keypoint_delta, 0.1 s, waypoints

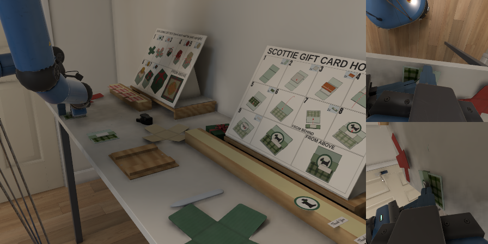R -437 427 1284, -39 53 75, 25 85 -47, 0. L -491 434 1292, 0 100 1, -46 0 89, 0. Base. Camera 452, 0 35 94, 100 1 0

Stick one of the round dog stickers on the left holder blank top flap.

R500499501502504498499496502 L500504500500500500500500500 B500500500
